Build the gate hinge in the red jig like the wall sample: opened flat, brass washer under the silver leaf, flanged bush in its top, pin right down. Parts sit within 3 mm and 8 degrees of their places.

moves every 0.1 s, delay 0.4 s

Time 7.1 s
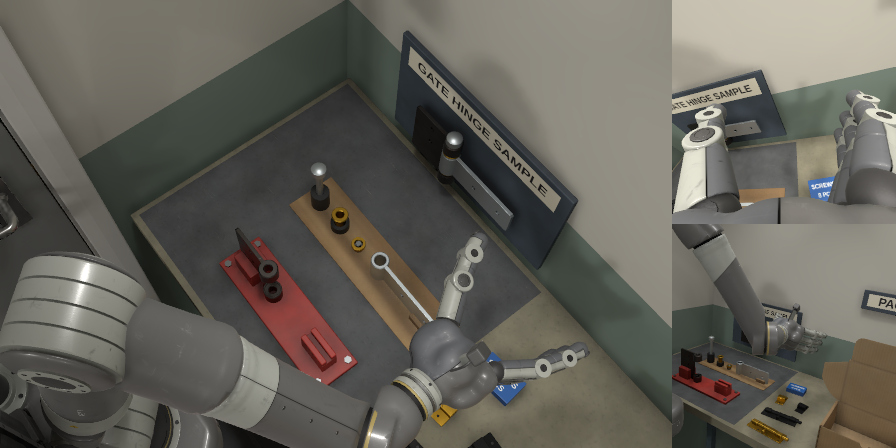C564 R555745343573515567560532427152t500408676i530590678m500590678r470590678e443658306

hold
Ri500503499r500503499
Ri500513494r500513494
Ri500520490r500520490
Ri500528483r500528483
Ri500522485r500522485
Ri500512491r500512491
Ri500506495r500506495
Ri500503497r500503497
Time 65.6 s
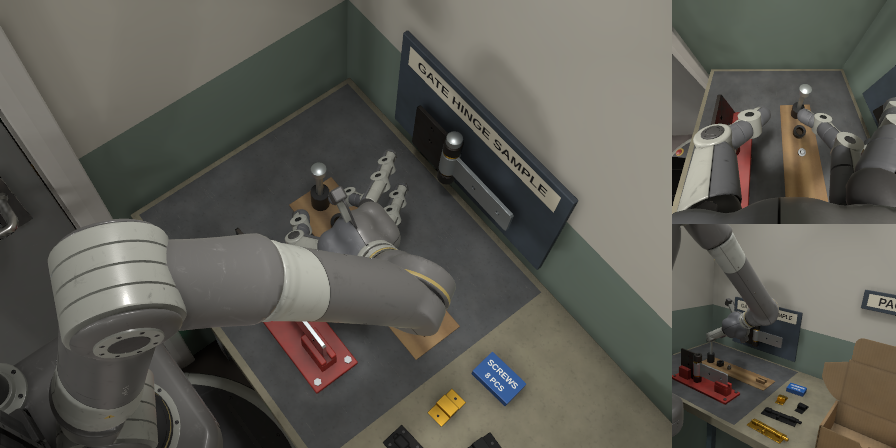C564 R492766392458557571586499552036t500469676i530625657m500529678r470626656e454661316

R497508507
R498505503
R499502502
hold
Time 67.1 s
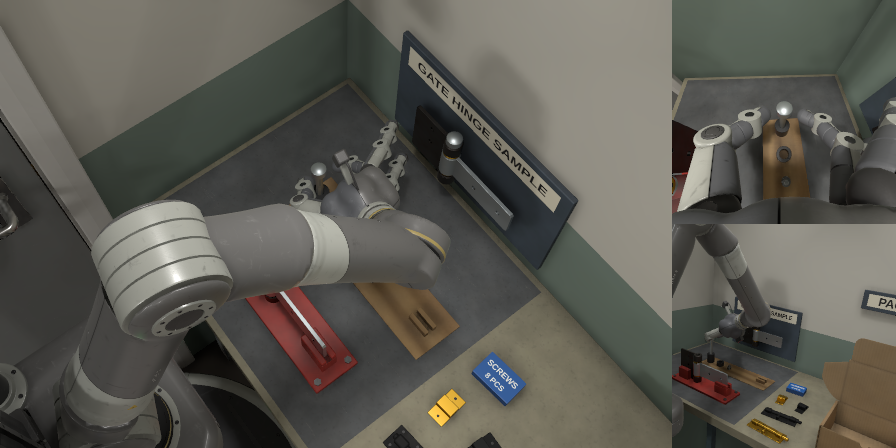C564 R492773405459557571586499550032t500471675i530624658m500526677r470624658e459664321

Rt500503501m500498501
Rt500504501m500497501
Rt500505500m500496500
Rt500503499i500505496m500496499r500502498
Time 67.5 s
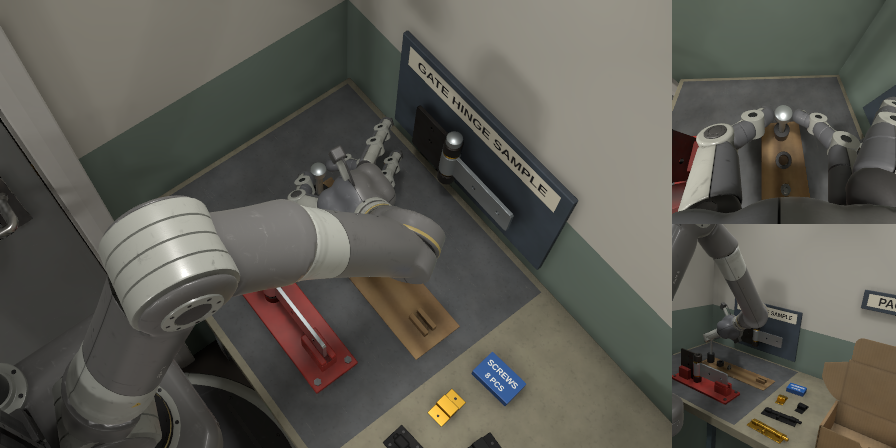C564 R491775407459557571586499550024t500475675i530621660m500522677r470623659e460664322

Rt500506497i500502498m500489495r500499501
Rt500510496i500497502m500483493r500494505
Rt500510496i500493506m500483493r500491507
Rt500512496i500494505m500483494r500491507
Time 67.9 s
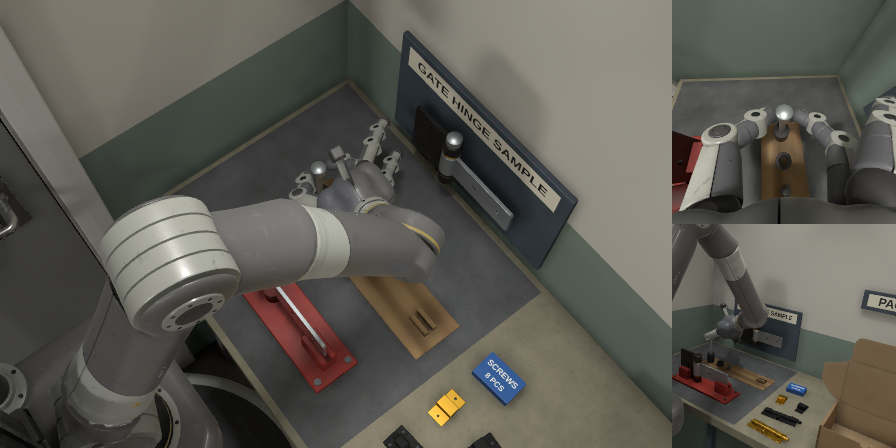C564 R491775408459557571586499550021t500477676i530619662m500522679r470622659e460664322

Ri500496503r500492506
Ri500496503r500492505
R500498500i500497502r500495504
R500491500
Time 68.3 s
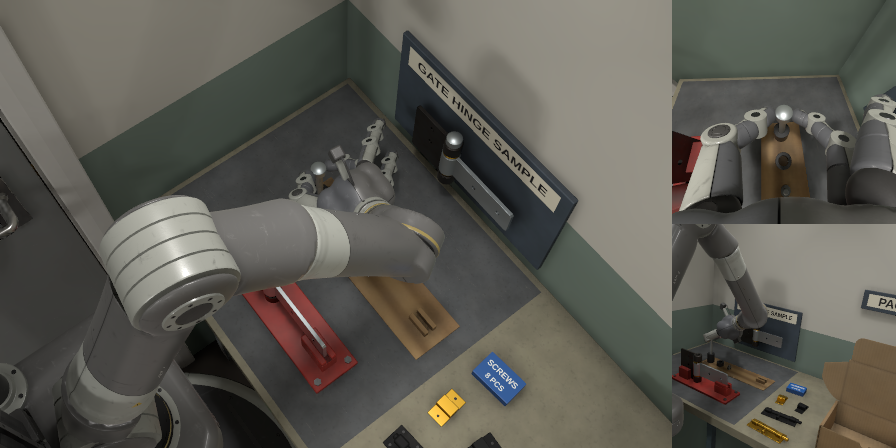C564 R491775408459557571586499550019t500478676i530613667m500520677r470614666e460664322

R500482500t500511496r500496503
R499477500i500499500r500498501
R500473500i500499501r500500499
R501467500i500497501
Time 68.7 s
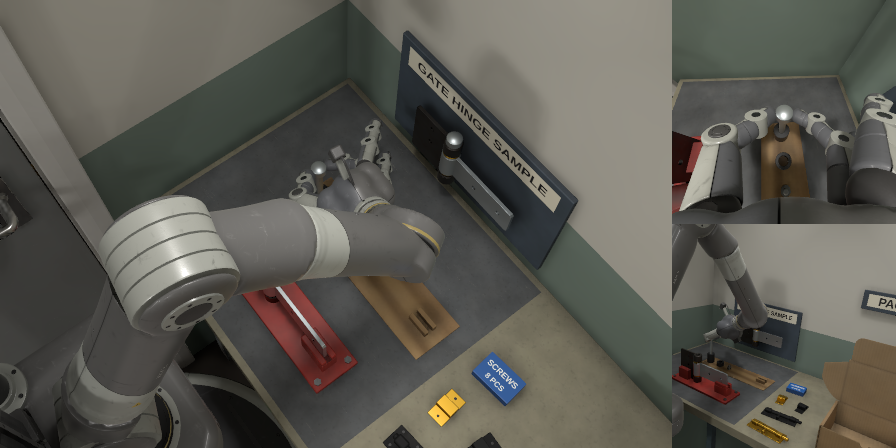C564 R491773408459557571586499550018t500478676i530608670m500520678r470608670e459664321

R501461499i500496502r500505497
R498457496
R496457490i500495503
R490468478
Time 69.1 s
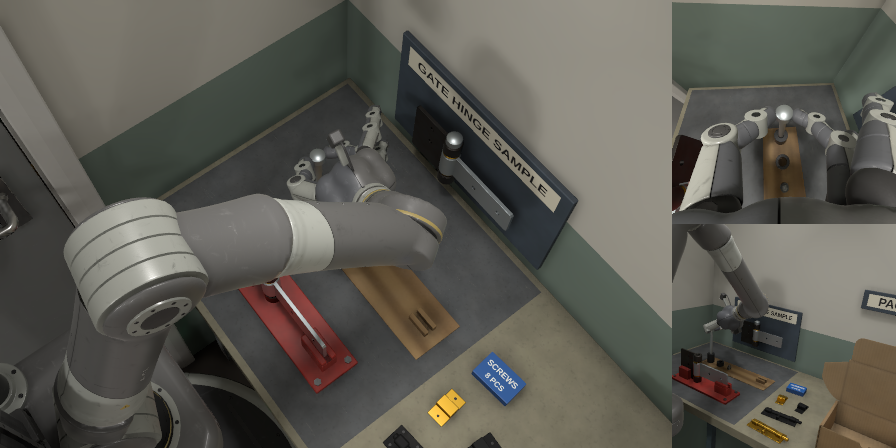C564 R491763408460557571586498550018t500478676i530608670m500520678r470602674e454661320

R485480466
R482491459
R481498457
R481500457
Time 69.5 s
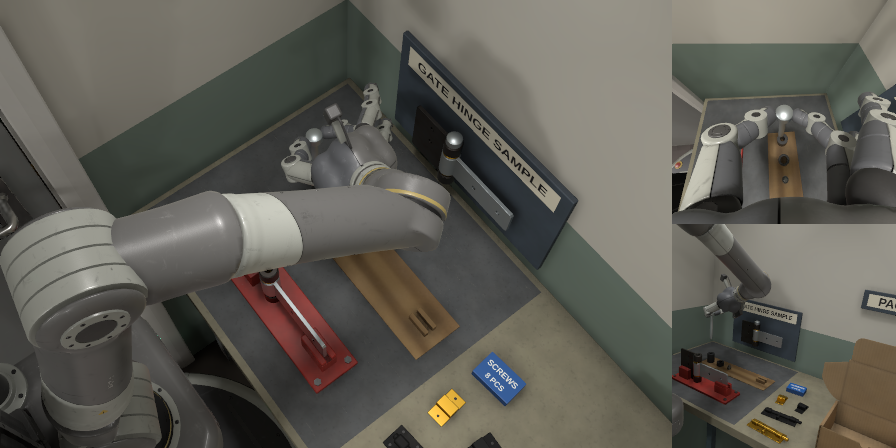C564 R488744402460558571587498550018t500478676i530601674m500520678r470607671e438657314

R481500457
R482500459
R484501463
R488502472
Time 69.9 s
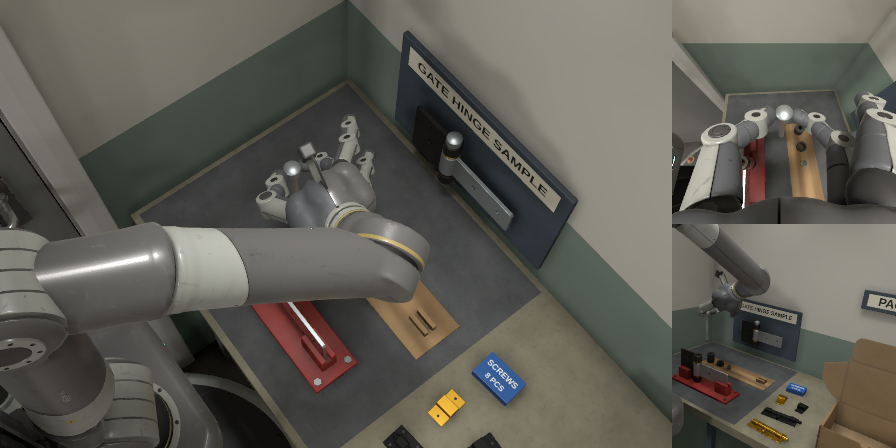C564 R480742384460557572587498549018t500478676i530600675m500520678r470608671e424656309

R492504482499499501500
R496506491
R499506497
R500504499
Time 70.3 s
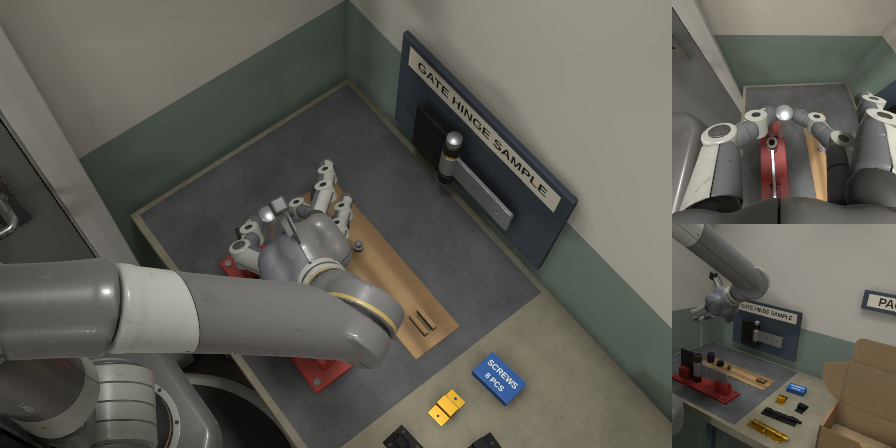C564 R474742368460557572587498549018t500478676i530600675m500520678r470608671e414657307

hold
R500501500
hold
hold
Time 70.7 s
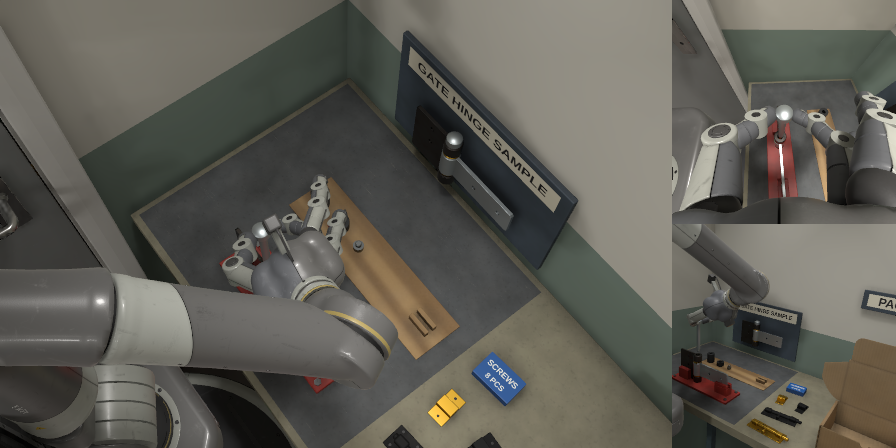C564 R472744366460557571587499550018t500478676i530600675m500520678r470608671e414657307

hold
hold
R500503498501500500500
R499506497502500500500
R499508497502500501500
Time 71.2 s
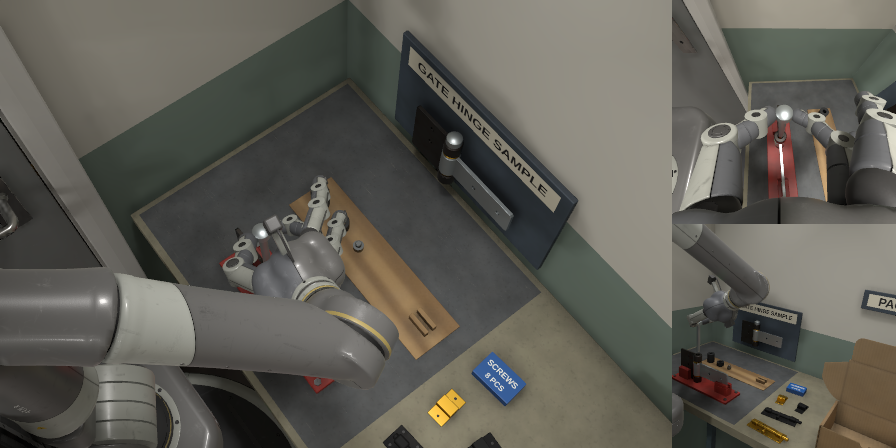C564 R472744366459557571587499550018t500478676i530600675m500520678r470608671e415657307

R500510499
R500510500
R500510500
R500510500
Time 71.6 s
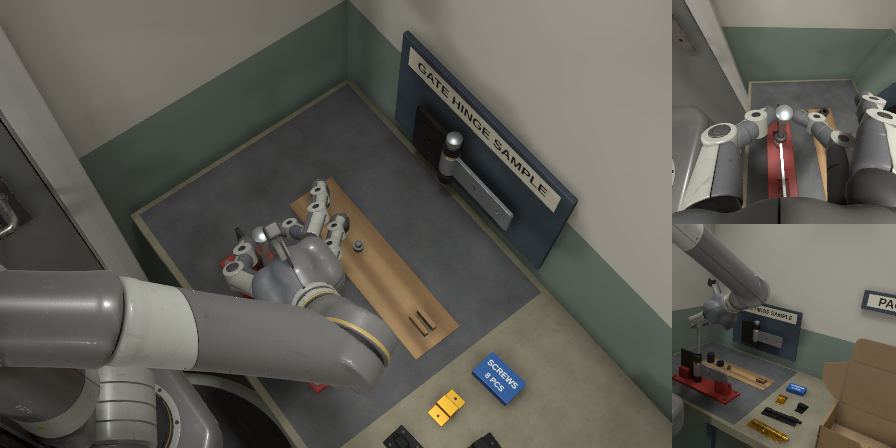C564 R472747365459556572586498550018t500478676i530600675m500520678r470608671e417657307

R500510500
R499510500
R499511499
R500514499
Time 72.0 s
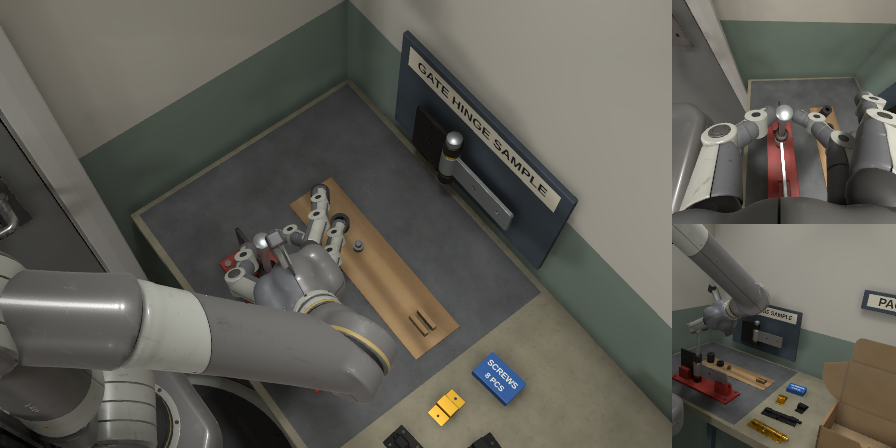C564 R472751365459555572586499550018t500478676i530600675m500520678r470608671e420656308

R500517500
R500521500
R499523500
R500523499
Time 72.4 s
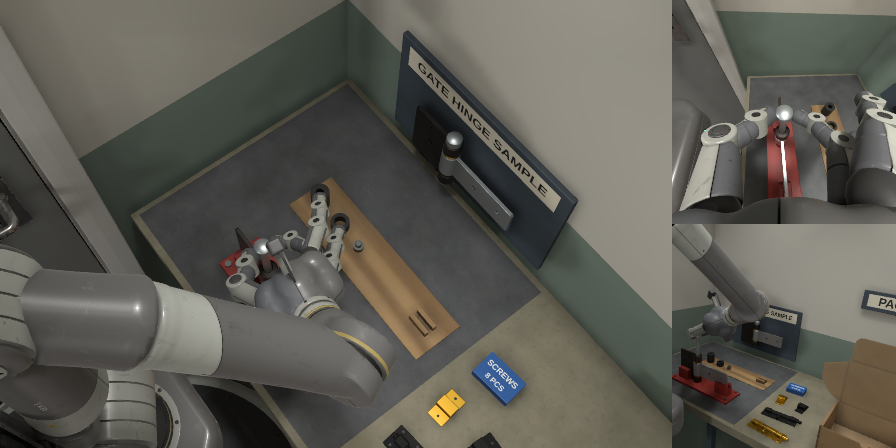C564 R472756365459555572586498550018t500478676i530600675m500520678r470608671e423656308

R499521499
R499516499
R499511499500500499500t500508497m500487495
R499508499t500503499m500495499
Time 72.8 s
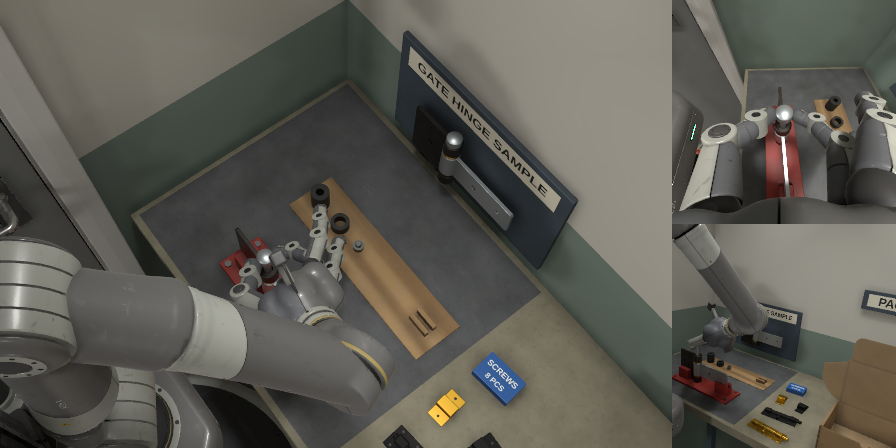C564 R472767365459555572586499550018t500478676i530600675m500520678r470608671e433657309

R499505500t500499500m500501500
R500502500t500497500m500501500
Rt500496500m500502499
Rt500495500m500503499
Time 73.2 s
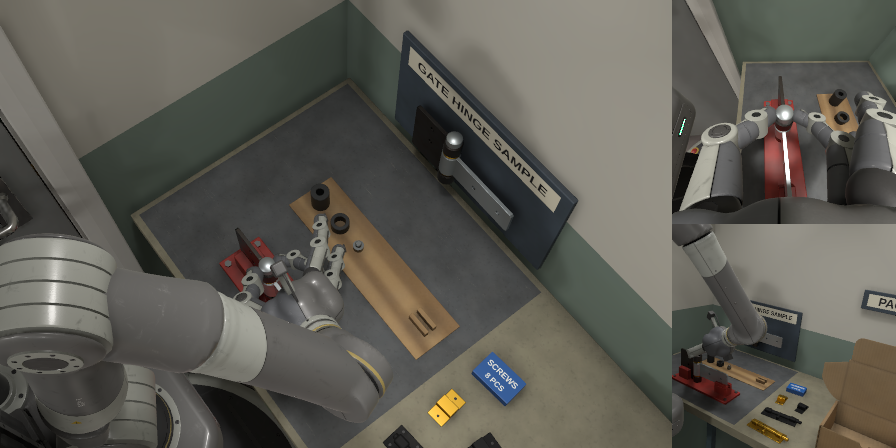C564 R472772365459555573586498550019t500478676i530600675m500521678r470608671e438657310

Rt500495500i500512493m500505500r500508494
Ri500515491r500507495
Ri500513491m500502500r500513490
Ri500508494
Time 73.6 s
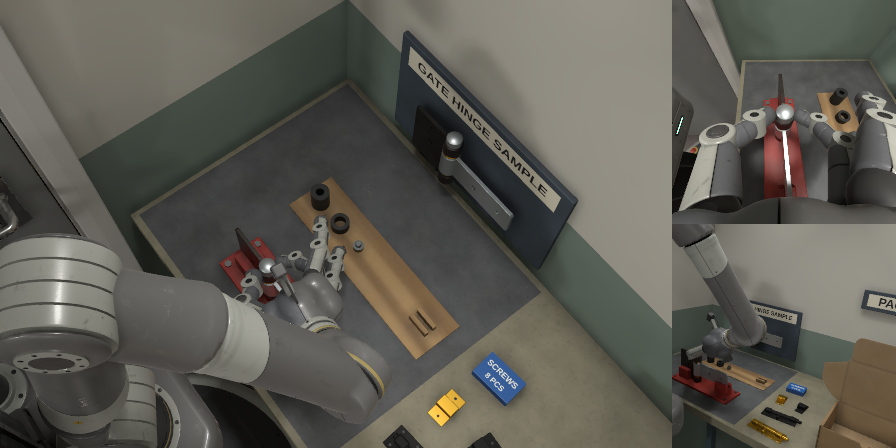C564 R472773365459555573586498550026t500475676i530600675m500524677r470608671e439657310

Rt500499500i500505496r500506495
R500499499t500495500i500507495m500504500r500505495
R503494494t500486500m500513500r500504496
R506488489i500505496
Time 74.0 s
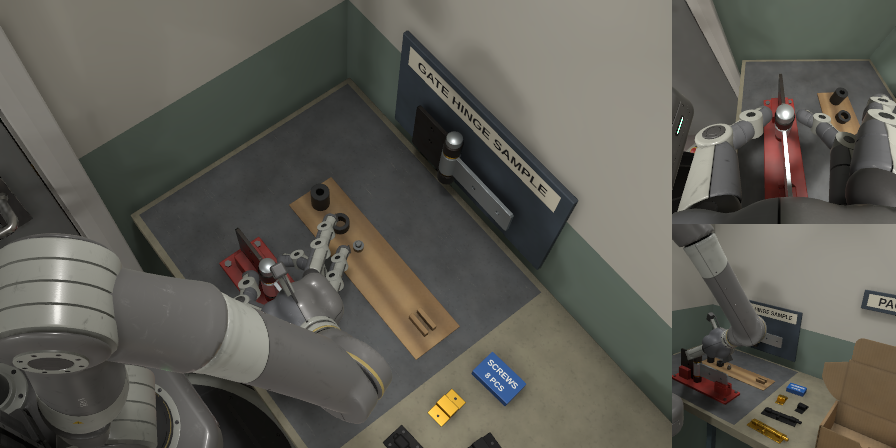C564 R472773365459555573586498550032t500471676i530612667m500527678r470619663e439657310

R508484486i500506494r500503498
R509481485i500506494m500504500
R511475481
R513471477i500503497
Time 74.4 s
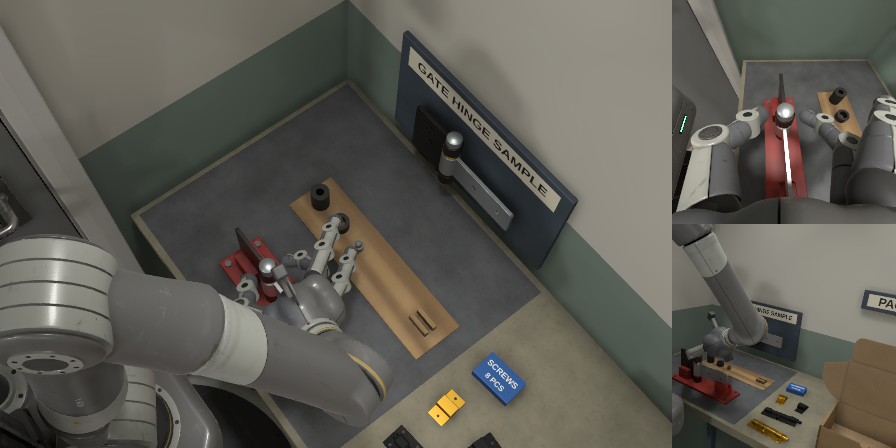C564 R473770362459555573586498550051t500462676i530618663m500537678r470623658e437657309

R512474479i500503497
R509480484i500503497
R506488491i500503497
R503494495
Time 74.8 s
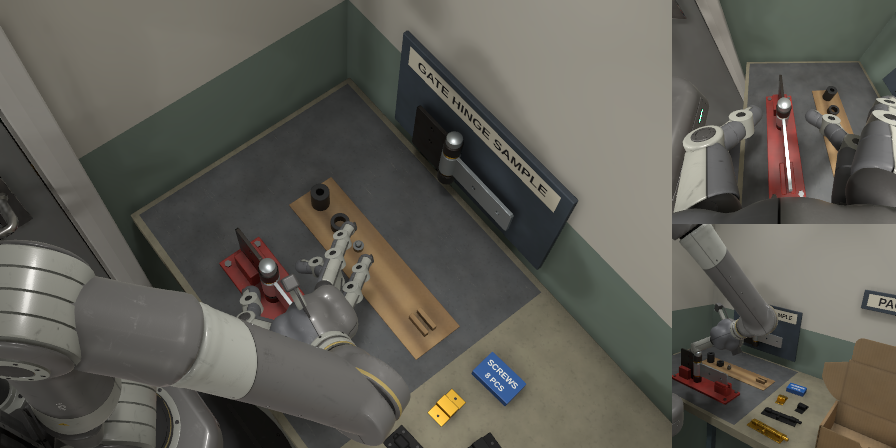C564 R477761355460556573587498550059t500458676i530619662m500540678r470625657e433657308

R502497497
R501498499
hold
Ri500506495
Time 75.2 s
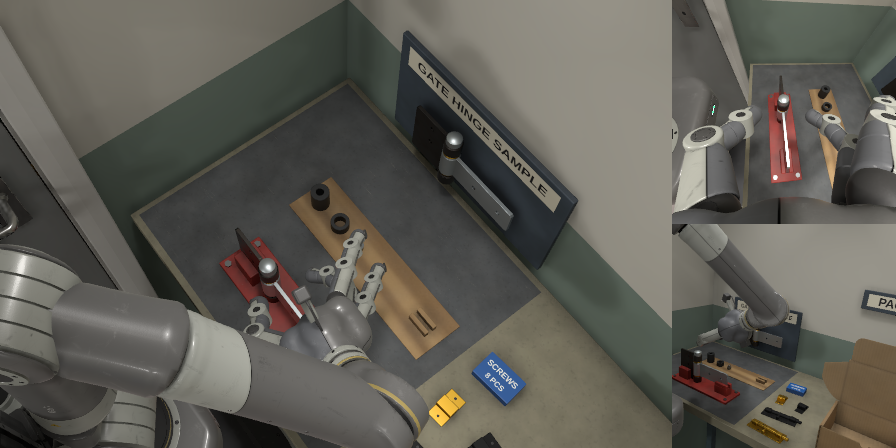C564 R481754349460556573587498550059t500457676i530616664m500540678r470625657e430656307

hold
hold
Ri500505496
Ri500505496
Ri500505496
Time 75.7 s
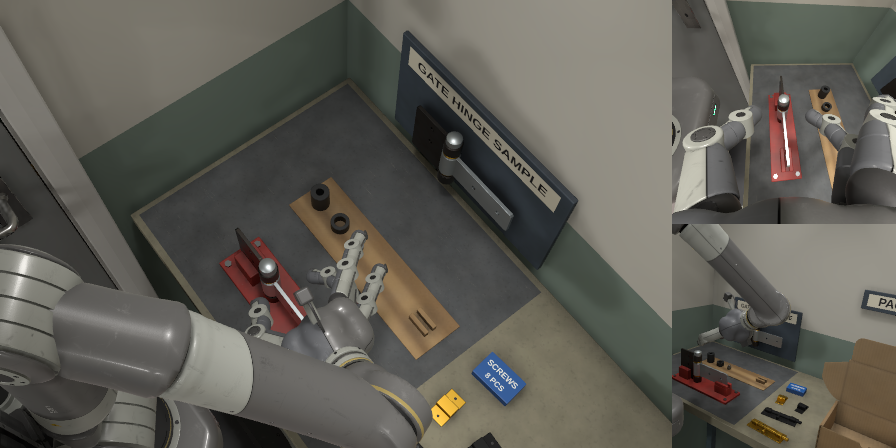C564 R481753348459555573586498550059t500457676i530617663m500540678r470625657e430656307

Ri500504496
hold
Ri500503497
Ri500505496
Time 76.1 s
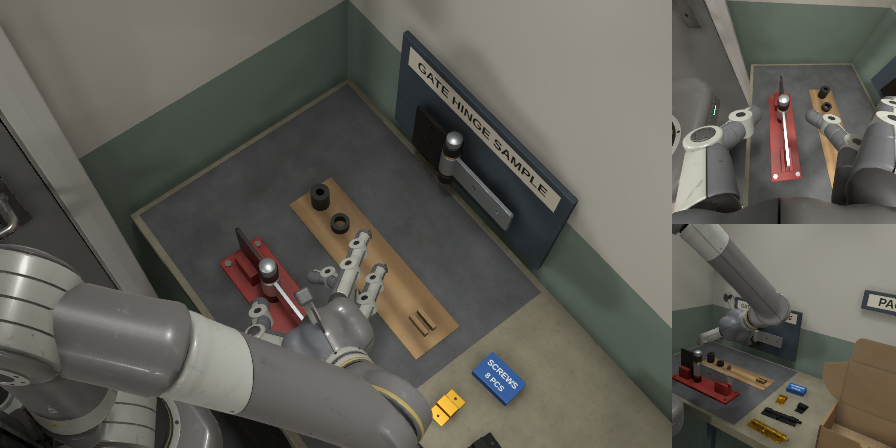C564 R481753349459555573586498550059t500457676i530622660m500540678r470625657e430656307

Ri500503497
Ri500503498
hold
hold
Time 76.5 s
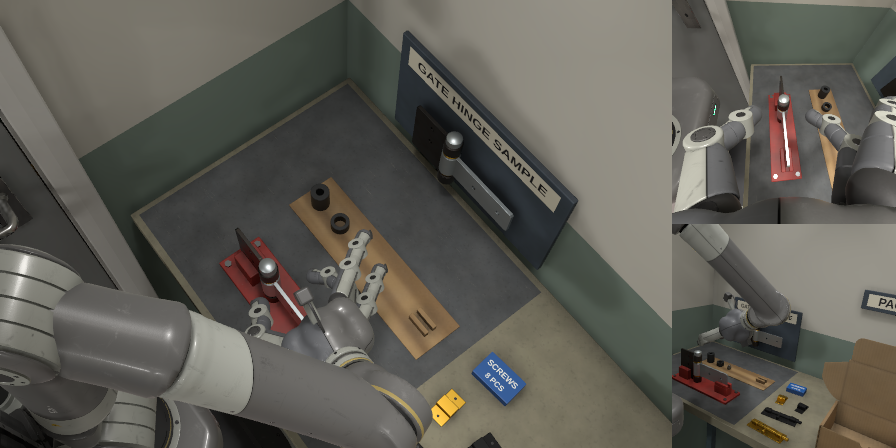C564 R481753349459555573586498550059t500457676i530622659m500540678r470625657e430656307

hold
hold
hold
hold
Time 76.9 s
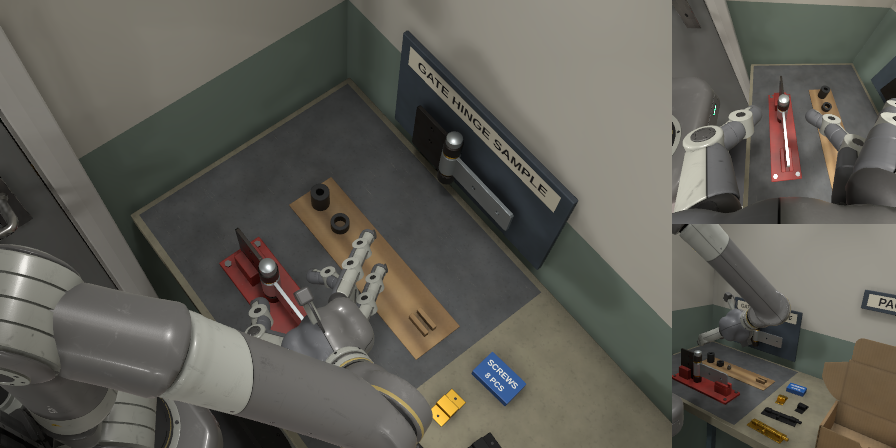C564 R481753349459555573586498550059t500457676i530624657m500540678r470625657e430656307

hold
hold
hold
hold
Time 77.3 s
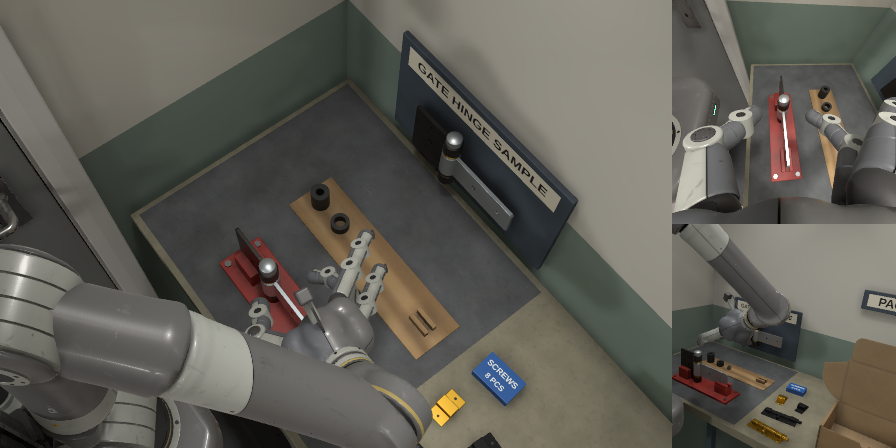C564 R481753349459555573586498550059t500457676i530624658m500540678r470625657e430656307

done
